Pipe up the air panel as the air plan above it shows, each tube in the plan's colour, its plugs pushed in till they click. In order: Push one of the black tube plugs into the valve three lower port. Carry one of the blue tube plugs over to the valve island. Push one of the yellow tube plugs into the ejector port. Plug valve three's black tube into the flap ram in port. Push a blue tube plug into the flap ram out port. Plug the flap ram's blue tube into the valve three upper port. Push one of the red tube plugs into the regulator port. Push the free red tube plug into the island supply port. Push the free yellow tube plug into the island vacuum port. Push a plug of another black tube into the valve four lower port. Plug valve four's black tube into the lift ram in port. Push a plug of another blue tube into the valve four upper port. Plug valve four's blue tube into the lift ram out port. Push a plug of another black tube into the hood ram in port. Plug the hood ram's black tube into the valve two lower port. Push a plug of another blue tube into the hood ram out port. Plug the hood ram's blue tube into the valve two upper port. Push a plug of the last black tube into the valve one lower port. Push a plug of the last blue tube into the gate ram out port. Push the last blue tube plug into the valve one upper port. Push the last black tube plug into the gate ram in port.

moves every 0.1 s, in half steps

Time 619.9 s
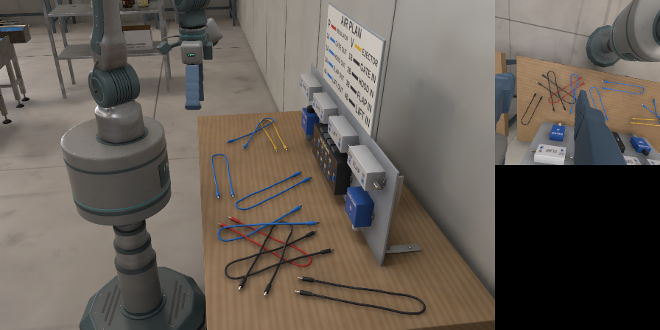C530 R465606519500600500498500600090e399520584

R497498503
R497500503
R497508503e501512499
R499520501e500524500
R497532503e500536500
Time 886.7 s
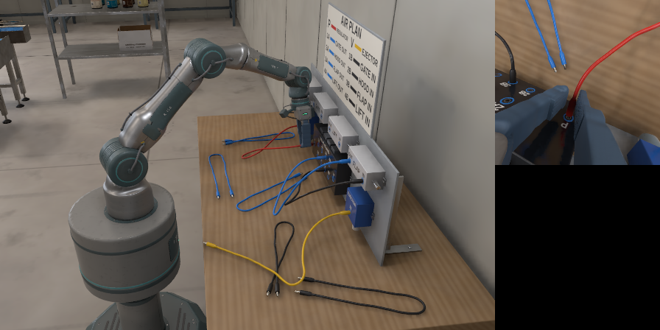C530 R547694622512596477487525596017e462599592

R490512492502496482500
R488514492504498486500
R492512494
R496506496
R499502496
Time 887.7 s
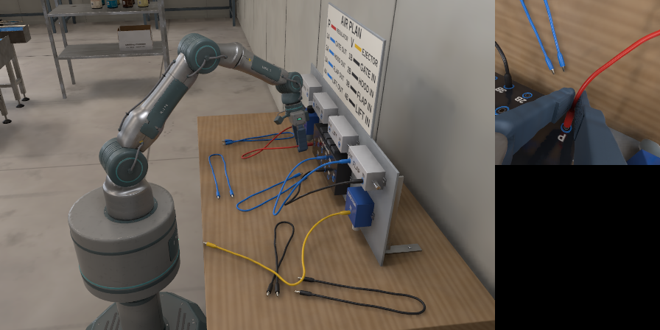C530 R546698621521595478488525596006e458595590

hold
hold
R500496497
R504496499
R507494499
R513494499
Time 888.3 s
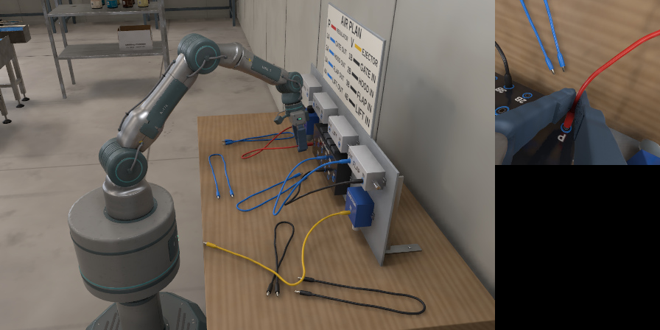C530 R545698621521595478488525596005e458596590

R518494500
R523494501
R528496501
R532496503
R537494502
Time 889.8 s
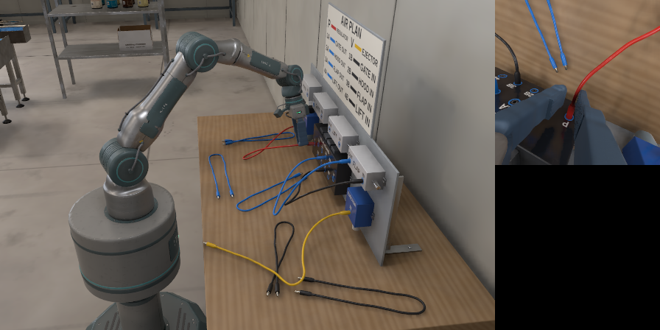C530 R543690622520595478488525596020e455593590

R418410501
R404410492
R398420471501494501500
R398434446503486503500
R404454423508468506500
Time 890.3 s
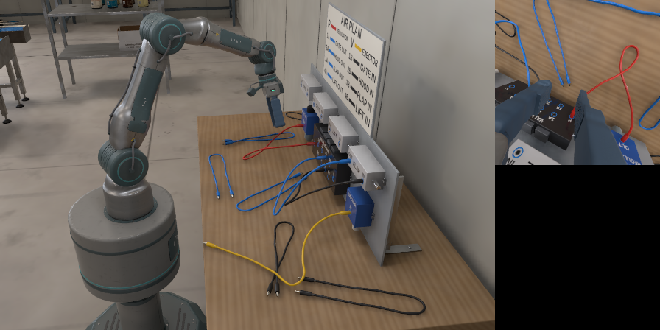C530 R519668617522596480483524596044e431576578

R412470405511450509500
R422484395512436513500
R432492394512428516500
R438496395510424518500
R436498393509424519500
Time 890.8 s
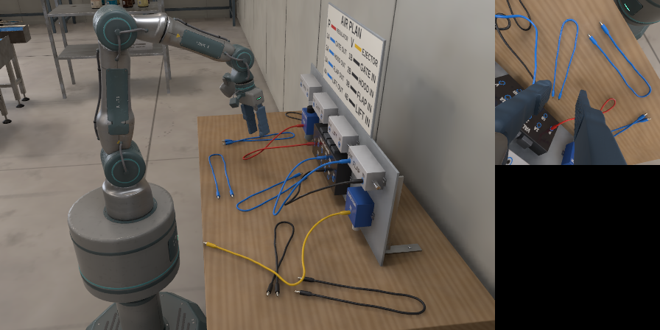C530 R499664590516599503430509571044e405568557

R435500389505422520500
R435500386503420521500
R433500383499420523500
R431500382496420522500
R431498382490418522500
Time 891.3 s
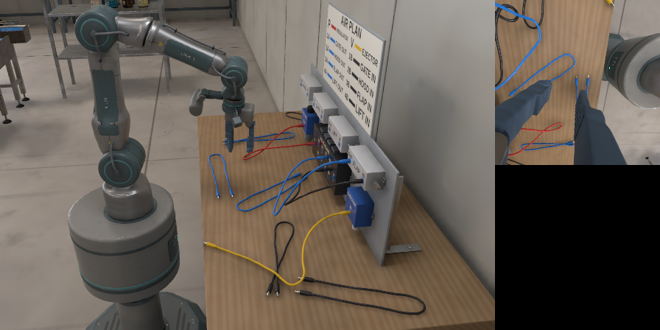C530 R482664560492599510400491504044e398568555

R434498379488418522500
R436498378485418519500
R434498376483418518500
R436498375479418516500
R440502374477418513500
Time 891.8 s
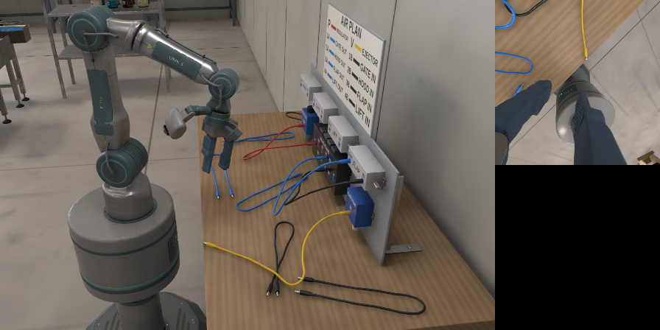C530 R465664527478596486427474437044e393568556

R454520374480426510500
R470542379481440506500
R505572412487462504500
R538596455491480502500
R555602483
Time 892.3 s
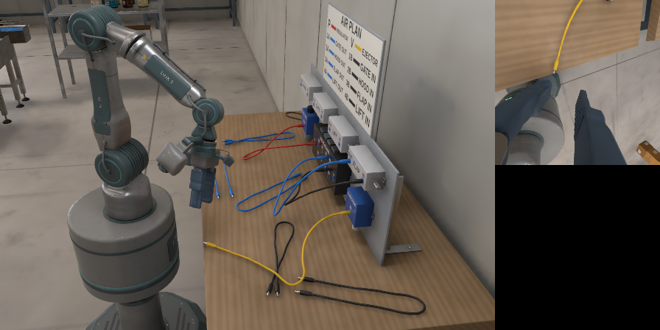C530 R462679502484593466464462415044e399568554

R552596499496496498500
R539582505
R525570507
R514552504
R504534502
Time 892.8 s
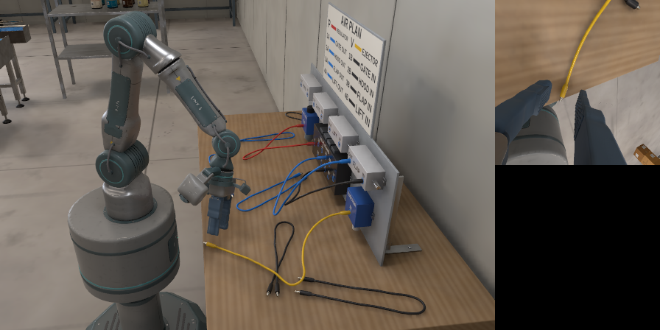C530 R471700502485592464465461415044e421571547

R500516500
R500506500
hold
hold
R499498501
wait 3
R497498503
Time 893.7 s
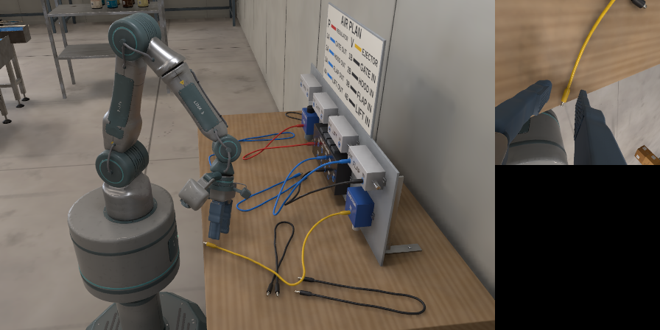C530 R471703502485592464465461415044e423571546

R498498504
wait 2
R499498501
hold
R497502500500502500467
R496510498500508500500
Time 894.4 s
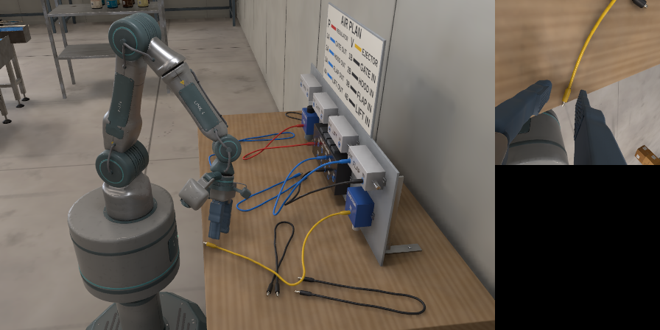C530 R471703503485592464464461415044e423571546

R496518498501510501500
R496522498501508501500
R496522498
R497518500
R499516501
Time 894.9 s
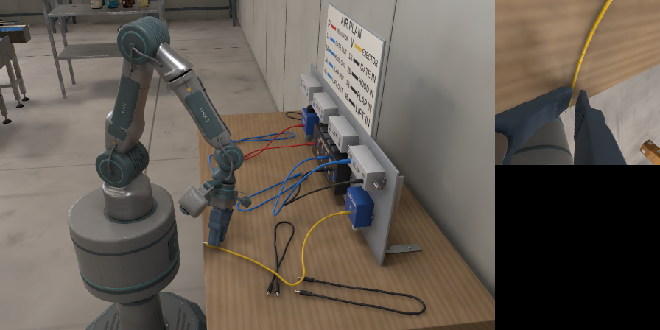C530 R471709502482592465460461417011e429573543

R499514501
R499512501
hold
hold
hold
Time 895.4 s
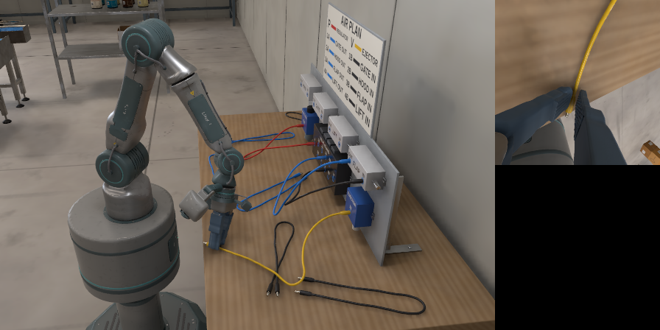C530 R471712502482592465460461417011e431574543

R499500501
R499502501499502499500
R499506501
R497506500
R497508500
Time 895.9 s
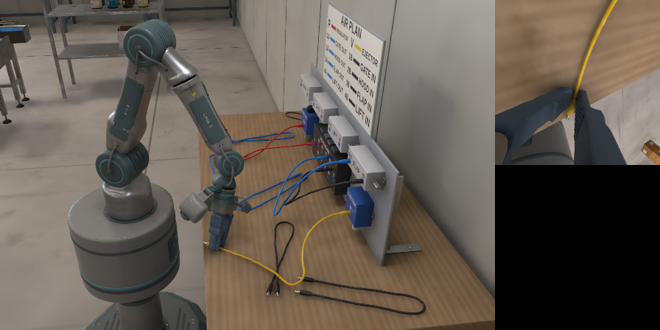C530 R471714502483592465459461418011e433575542

R499506501
R499508501500500500496
hold
R499506501
hold
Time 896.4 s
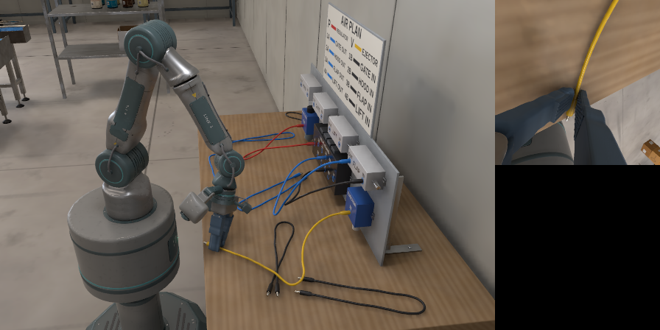C530 R471714502482592465459461418008e433575542

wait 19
R499508501
hold
R499506501
hold
hold
hold
hold
hold
hold
hold
hold
hold
hold
hold
hold
hold
hold
hold
hold
R499508501
hold
R499506501
hold
hold
hold
hold
hold
R499502501
R499490501
R499478501
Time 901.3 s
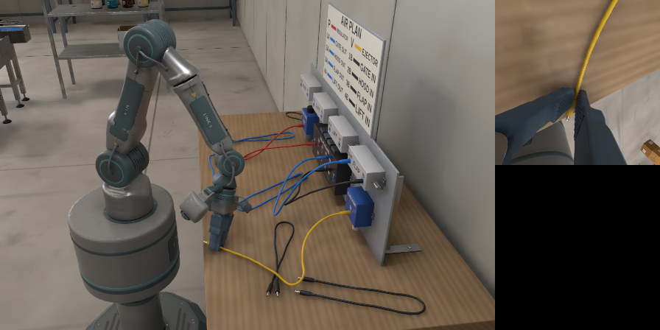C530 R471713502482592465459461418008e433575542

R497466500
R497466500
R499472501
R499482501
R499490501
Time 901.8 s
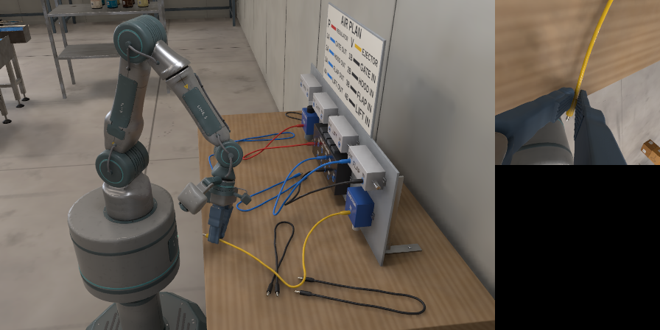C530 R471706502483592465459461418008e426572544

hold
hold
R499478501
R499454501
R499426501501506499500
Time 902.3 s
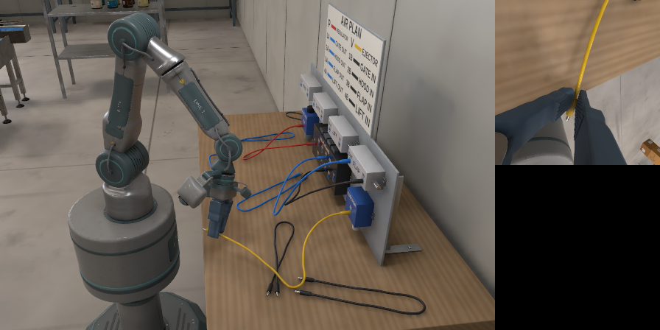C530 R471700502482592465459461418008e422571546

R498408504501516499500
R505396512506534497500
R513396521510552496500
R525408531512564495500
R535422541512570492500
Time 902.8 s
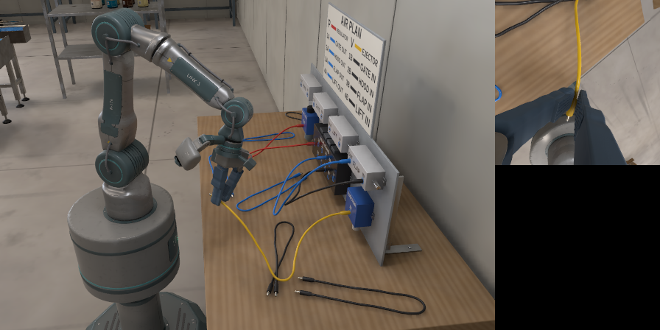C530 R475674508475595481427469440008e412569549

R545438553510572491500
R555452561510572491500
R563470567509572489500
R567484569509570486500
R570492569506570486500
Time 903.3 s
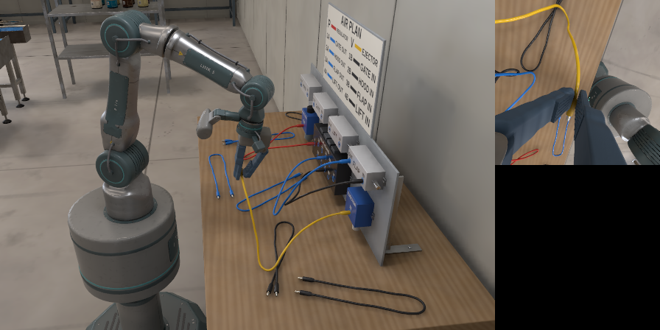C530 R491665524481598504402481496008e417570548

R570496569505572485500
R573500569502572485500
R572500567501570483500
R572500567498570483500
R572500565497572484500
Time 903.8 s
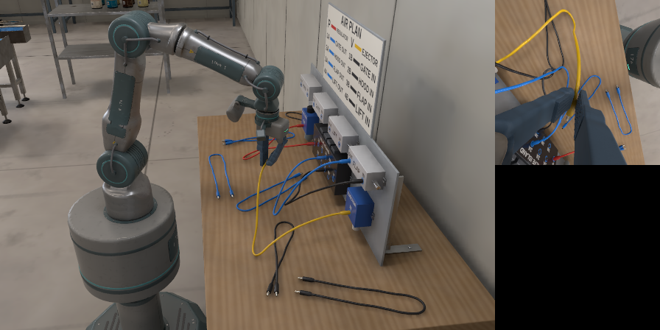C530 R510664542500600509419494558008e421570550

R573504563495572486500
R576510561495570486500
R576514558492570485500
R578522554491568487500
R581540545491560490500
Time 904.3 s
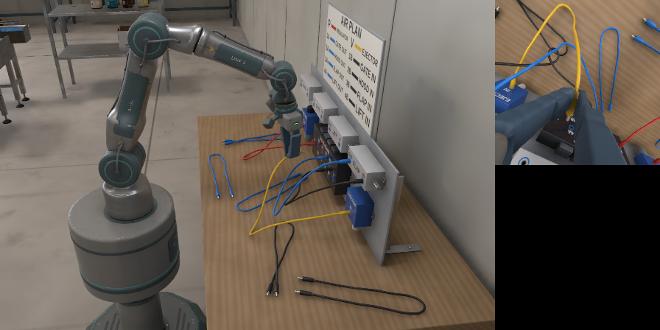C530 R531669557513599497469507595008e431573555

R582558534493548493500
R573572518496530496500
R559578506497514497500
R540574499
R526564499
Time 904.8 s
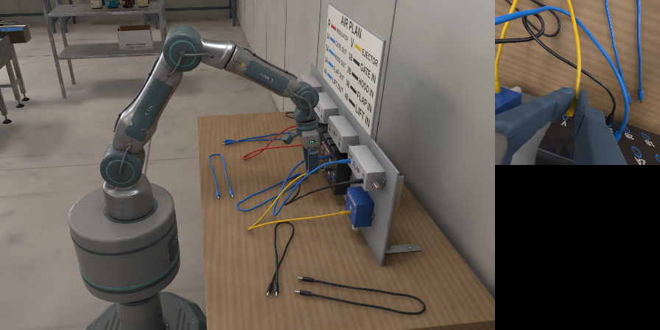C530 R547688561513599491488511599008e451583559

R513546496
R504530496
R500516497
R499506499
hold
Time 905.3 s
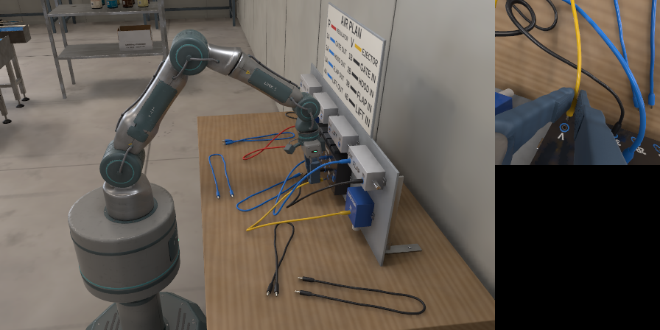C530 R548694560514599491488511599008e455585559

hold
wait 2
R504498502
R508496500
R513494499500502503500
R513494499
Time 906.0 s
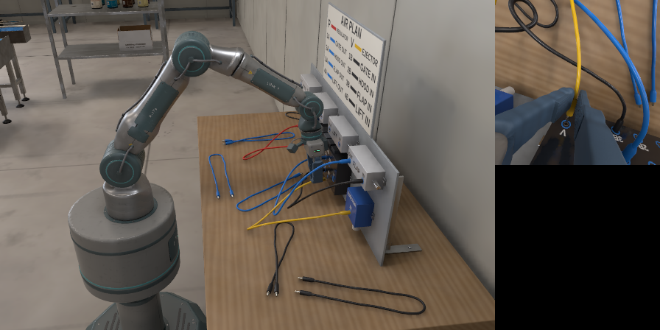C530 R551693560513599491489511599008e457586559

R511496501500500503500
R508496500
R506496500
hold
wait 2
R500498500
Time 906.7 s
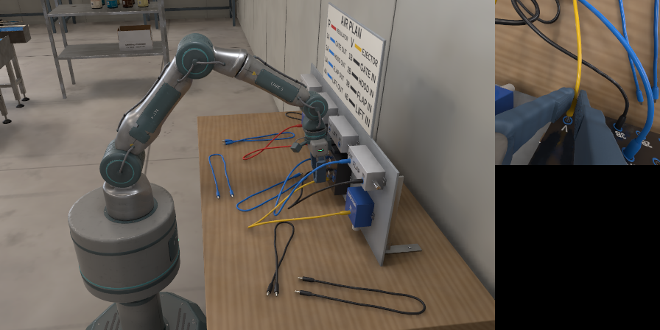C530 R553693561512599490488511599008e459588559

R501498499500498503500
R501500499
hold
R500500500
R501500501
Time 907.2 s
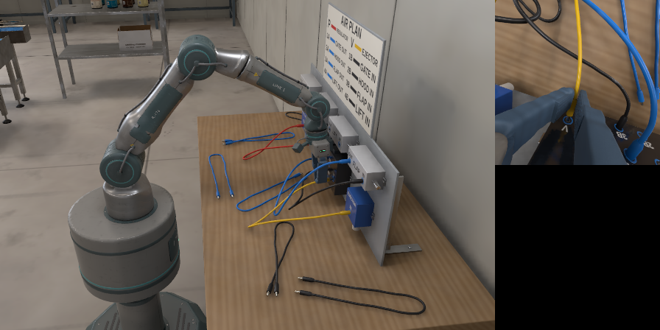C530 R553694560511599491487511599008e460589559

R503502500
R503502500
R503500500
R497498500
R497496500
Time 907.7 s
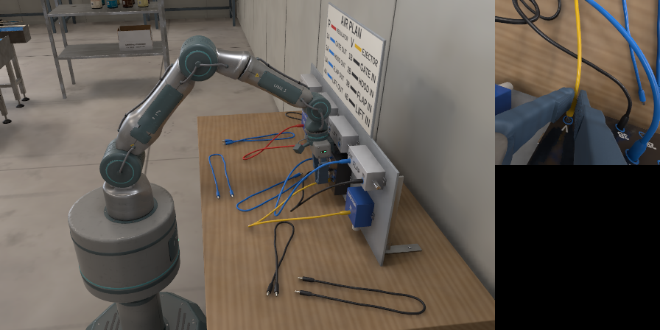C530 R554694561511599490488511599008e461590559

hold
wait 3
R501496501
R506494500
R507492502
R507492502
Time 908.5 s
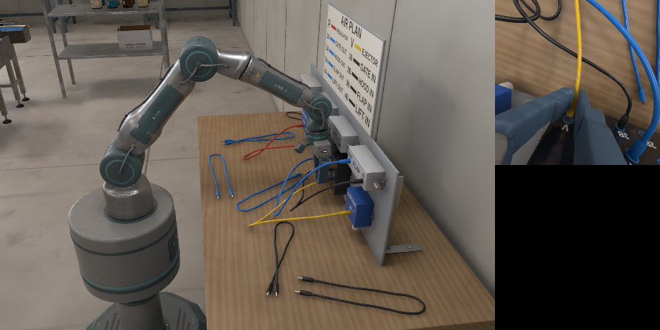C530 R554694561510599490487511599008e462590560

R508492500
R508494500
hold
R506494500
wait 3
R508494500
hold
hold
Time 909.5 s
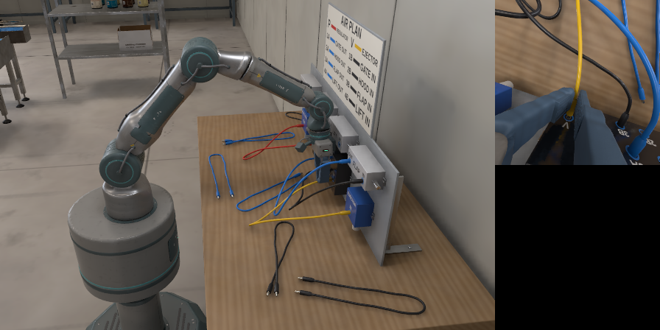C530 R555694561509599490487511599008e463591560

R503496500500500497509
R497496500500500500500
R494496500
R493498498
R493502498502500490500
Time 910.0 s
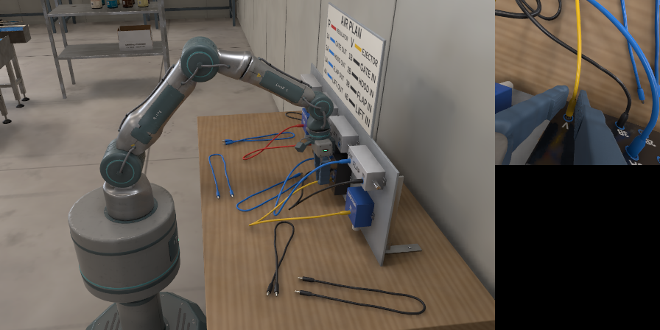C530 R555694561510599491487511599017e462590560

R492510497502498482500
R492510497
R494508497
R499506499
hold
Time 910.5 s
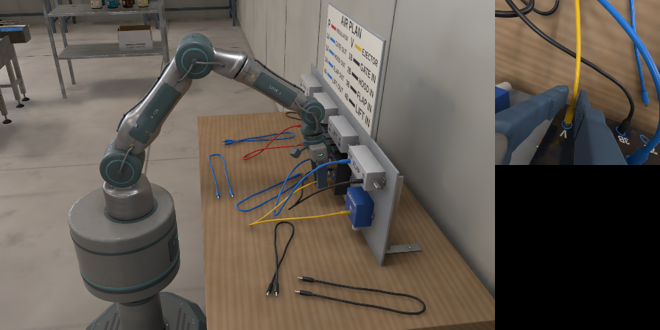C530 R554697560517598492487511599017e459588559

hold
R497498500500500500483
hold
hold
hold
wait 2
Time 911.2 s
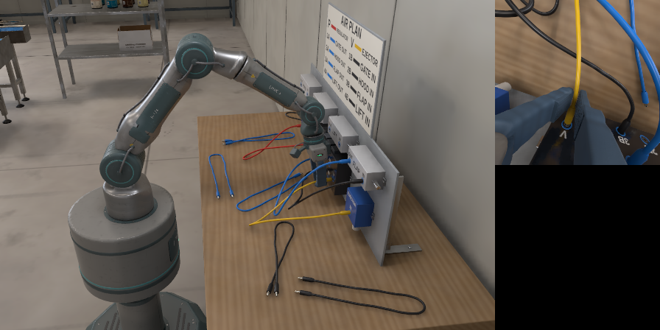C530 R554697560517598492487511599009e459588559

hold
hold
R501496499500500497500
R504496499
R510496499500500497500
R516496499
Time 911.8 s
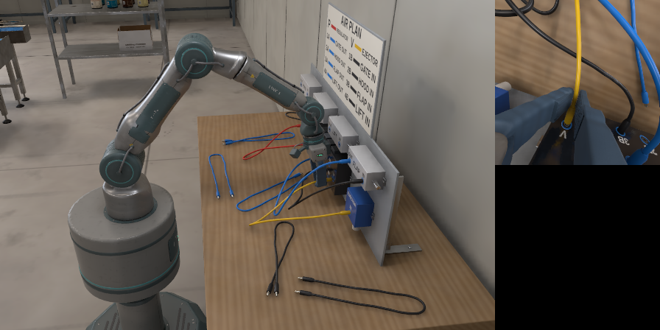C530 R554697560518598492487511599009e459588559

R520498501
R525498501
R528498501
R532498503
hold
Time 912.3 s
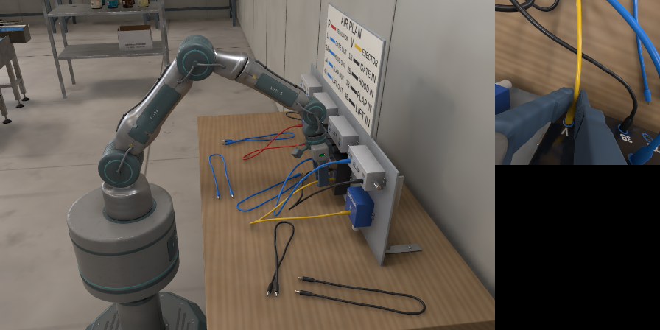C530 R555697560517598491488511599008e461590559

hold
R514498501500500497512
R503498500
R500498500500500500500
R497496500
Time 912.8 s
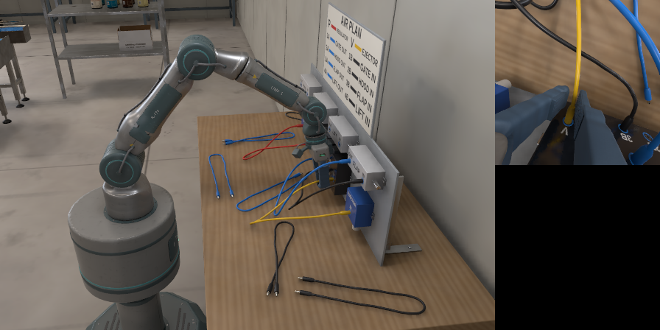C530 R556697561517598492488511599020e460589559

R489480499
R480460499
R463438501
R445422499500500500524
R425412495
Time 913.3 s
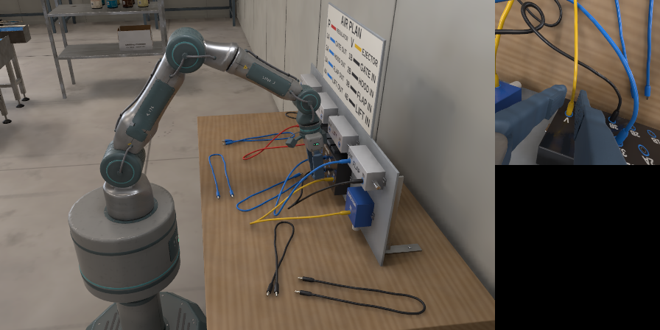C530 R549685560518598491488511599020e450582559

R411412488
R408422464501510501500
R414436437506522503500
R430456413512544505500
R443472398518564505500
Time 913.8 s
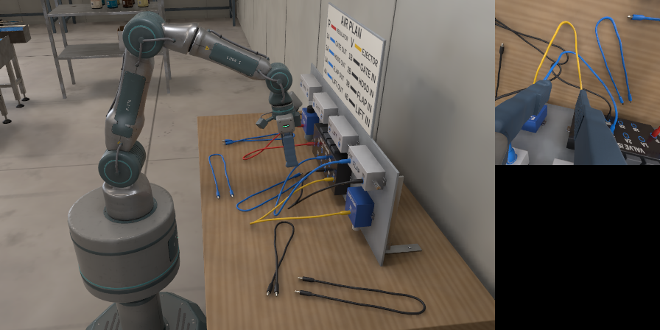C530 R527667548516599493505506600044e427572554

R456486391520574504500
R463492390520576501500
R469496391520578498500
R473498390519578494500
R473500390516578491500
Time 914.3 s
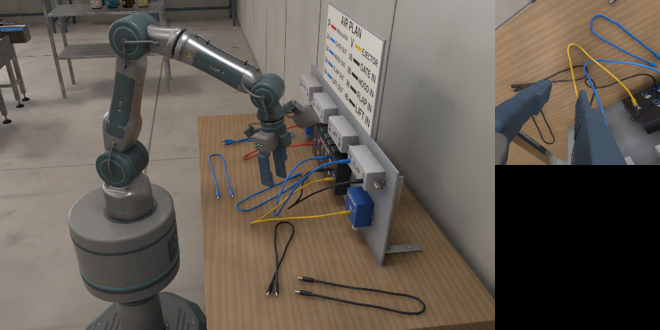C530 R518665519515599503568487572044e422571546

R473500390515576489500
R476502390514576485500
R480508389509576483500
R483522391508576482500
R490540399505574482500
